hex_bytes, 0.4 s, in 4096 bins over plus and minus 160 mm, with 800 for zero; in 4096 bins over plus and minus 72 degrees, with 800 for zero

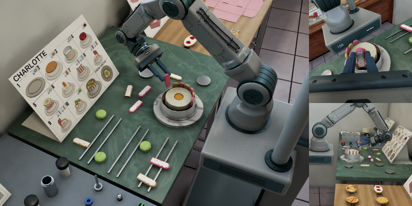R 34 925 986, 66 40 -63, -74 20 -64, 23. Base. Camera 1065, 0 74 67, 100 1 0

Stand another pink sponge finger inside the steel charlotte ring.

70B81188F7D181B81CCC9800800800
